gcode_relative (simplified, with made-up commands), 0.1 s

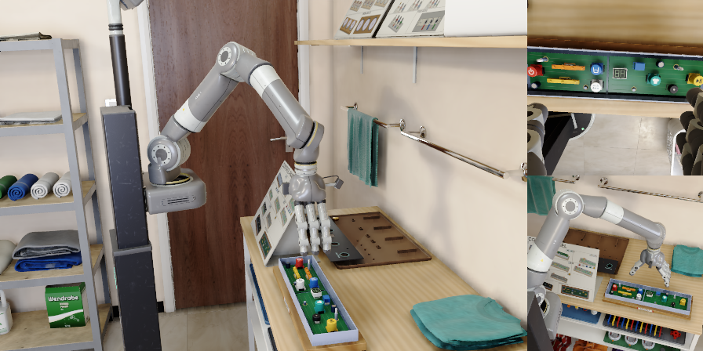R 342 -505 219, 0 0 -100, -19 -98 0, 152, tips 0 -92 176, 30 90 178, 0 90 178, -30 91 178. Base. Camera -190 -1717 738, 31 92 -26, 94 -33 -4

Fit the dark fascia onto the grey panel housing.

G91 G1 X13.8 Y7.6 Z0.0 A0.0 B0.0 C0.0 S135.8
M100 (thumb) 0.0 2.6 0.2
M100 (index) 0.0 -3.5 0.2
M100 (middle) 0.0 -2.9 0.1
M100 (ring) 0.0 -3.4 0.2
